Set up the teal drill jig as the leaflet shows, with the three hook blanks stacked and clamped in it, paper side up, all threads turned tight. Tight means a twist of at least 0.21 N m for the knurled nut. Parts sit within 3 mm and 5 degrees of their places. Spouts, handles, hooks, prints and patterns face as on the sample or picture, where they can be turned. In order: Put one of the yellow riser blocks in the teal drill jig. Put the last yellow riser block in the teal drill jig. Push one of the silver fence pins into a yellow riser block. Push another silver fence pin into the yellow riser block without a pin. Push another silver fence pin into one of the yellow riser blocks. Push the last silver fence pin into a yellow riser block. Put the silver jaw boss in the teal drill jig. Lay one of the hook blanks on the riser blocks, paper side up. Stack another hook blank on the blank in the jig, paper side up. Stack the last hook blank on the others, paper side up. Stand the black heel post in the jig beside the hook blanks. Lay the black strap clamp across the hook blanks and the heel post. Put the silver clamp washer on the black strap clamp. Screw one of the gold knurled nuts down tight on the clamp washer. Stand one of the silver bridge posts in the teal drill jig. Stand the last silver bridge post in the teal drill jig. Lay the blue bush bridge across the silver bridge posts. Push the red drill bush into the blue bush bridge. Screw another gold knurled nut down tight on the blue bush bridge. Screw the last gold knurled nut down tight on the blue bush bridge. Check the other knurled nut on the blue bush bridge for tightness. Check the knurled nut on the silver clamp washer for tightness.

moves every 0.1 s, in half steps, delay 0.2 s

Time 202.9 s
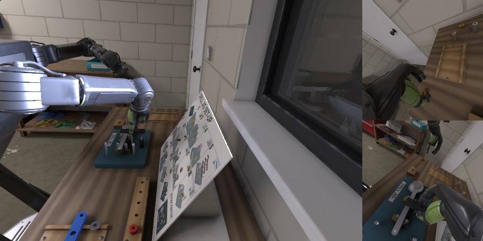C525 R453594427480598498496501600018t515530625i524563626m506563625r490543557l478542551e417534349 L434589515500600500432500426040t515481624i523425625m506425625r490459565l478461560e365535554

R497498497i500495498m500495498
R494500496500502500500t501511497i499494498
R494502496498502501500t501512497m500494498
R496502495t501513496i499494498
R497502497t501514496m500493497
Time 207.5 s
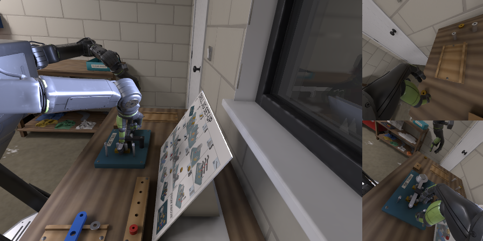C525 R451590400488599499497501600029t515525625i524569625m506569625r490540566l479539560e405531325 L434588515500600500432500426040t515481624i523425625m506425625r490459565l478461560e365535554

R494510396500500494500
R494512396500500494500
R494512396500498494500
R496516396500498494500
R497518398501500496500
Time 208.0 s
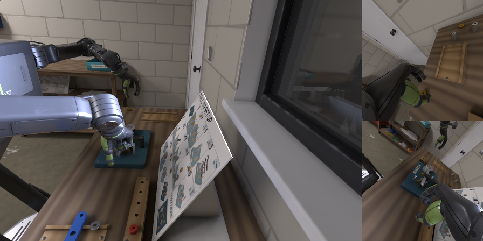C525 R450593372495600499496500600029t515525625i524569625m506569625r490540566l479539560e392535310 L434589515500600500432500426040t515481624i523425625m506425625r490459565l478461560e365535554

R498522399501500496500
R496528402
R496534413499500498500
R499536435499500498500
R498534458
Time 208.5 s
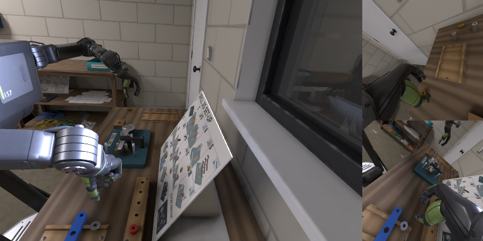C525 R449600345499600500495500600029t515525625i524569625m506569625r490540566l479539560e383539303 L434588515500600500432500426040t515481624i523425625m506425625r490459565l478461560e365535554

R498524482
R498512494
hold
hold
hold
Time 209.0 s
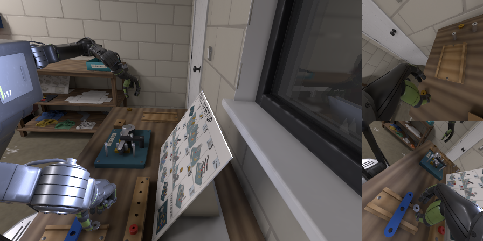C525 R449607337500600500495500600029t515525625i524569625m506569625r490540566l479539560e383542303 L434588515500600500432500426040t515481624i523425625m506425625r490459565l478461560e365535553

hold
hold
R499498504
hold
hold
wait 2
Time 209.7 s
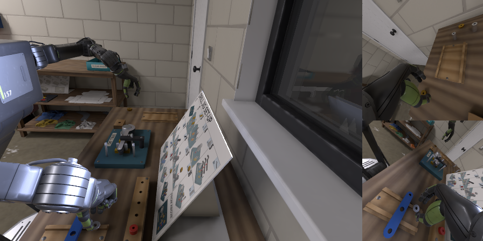C525 R450607337500600500495500600029t515525625i524569625m506569625r490540566l479539560e383542303 L434588515500600500432500426040t515481624i523425625m506425625r490459565l478461560e365535553

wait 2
R496504501t500497500i500503500m500503500
R496512501
R496524499500498500500
R496528499
R496522501
R498512501
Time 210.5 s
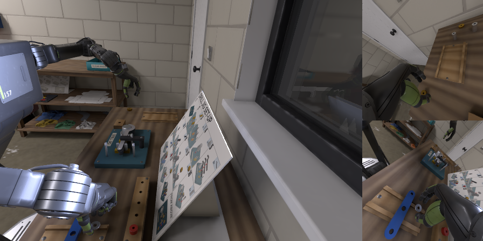C525 R449611337500600500495500600035t515522625i524572625m506572625r490540566l479539560e384543303 L434588515500600500432500426040t515481624i523425625m506425625r490459565l478461560e365535553

hold
hold
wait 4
Rt500507500i500495500m500495500
R500496500499500498500
Rt500506500i500495500m500495500
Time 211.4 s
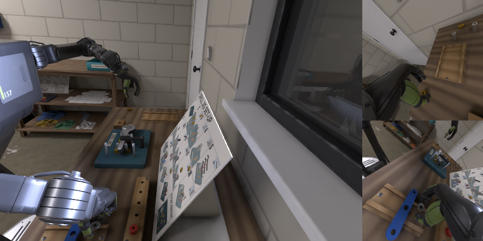C525 R449614337500600500495500600035t515522625i524572625m506572625r490540566l479539560e384544304 L434588515500600500432500426040t515481624i523425625m506425625r490459565l478461560e365535553

Rt500505500i500495500m500495500
Rt500505500i500495500m500495500
Rt500505500i500495500m500495500
R498492501t500502499i499499499m500499499
R497482503t501507498i499498499m500498499r500500499l500500499
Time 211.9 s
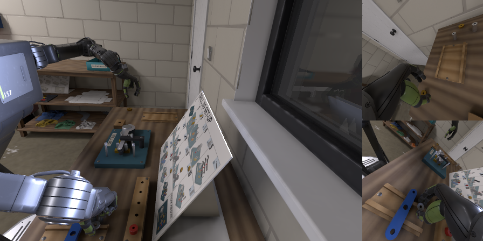C525 R449614337500600500495500600019t515530625i524564626m506564626r490540566l479539560e384544304 L434588515500600500432500426040t515481624i523425625m506425625r490459565l478461560e365535553

R498468511t501509497i499497499m500497498r500500497l500500497
R498456524
R498448551i500496499r500500497l500500497e504476501
R498446575t500507498r500500497e511474509
R499452589l500501498e519480513
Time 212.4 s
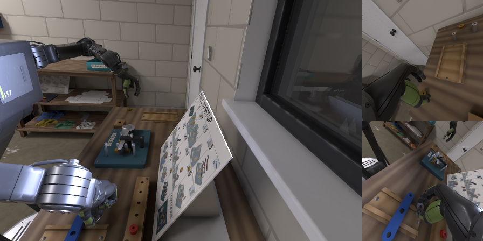C525 R449608340501600500495500600017t515532624i524564626m507564625r490540563l479539557e383542303 L434588515500600500432500426040t515481624i523425625m506425625r490459565l478461560e365535553

R499458596r500500497l501501498e525482519
R500460599502500499500
R499464597i499496499r499501498l500501498
R500466599
R501472601
